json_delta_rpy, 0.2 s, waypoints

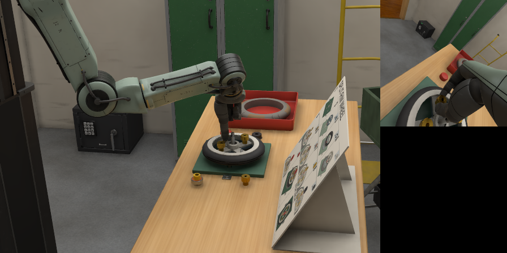R 397 377 74, 0 0 -100, -39 92 0, 6, tips 19 39 148, 21 74 150, 8 54 76, -13 52 67. Camera 1049 -1080 804, -42 81 -41, 89 45 -5

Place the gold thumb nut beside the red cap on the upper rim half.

{"arm": {"position": {"x": 0.0, "y": 0.1, "z": -2.1}, "rotation": {"roll": 0.0, "pitch": 0.0, "yaw": -14.0}, "grip": 0.00, "thumb": {"thumb_x": 3.0, "thumb_y": 15.0, "thumb_z": -4.0}, "index": {"index_x": 2.0, "index_y": -13.8, "index_z": -4.4}, "middle": {"middle_x": 0.0, "middle_y": 0.0, "middle_z": -0.1}, "ring": {"ring_x": 0.0, "ring_y": 0.0, "ring_z": -0.1}}}
